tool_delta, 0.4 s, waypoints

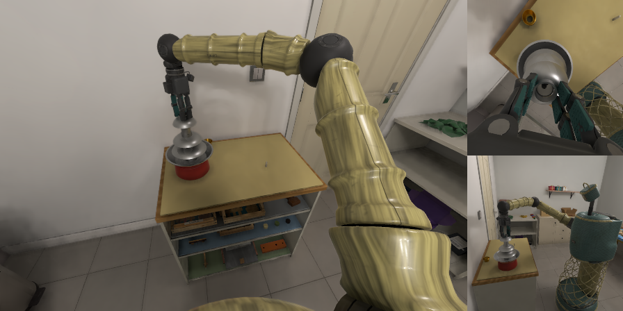R -211 310 695, 0 100 0, 66 0 -75, 40. Base. Camera 629, 0 61 79, 100 0 0

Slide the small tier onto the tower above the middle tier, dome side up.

R500499504500500500490 B500500500
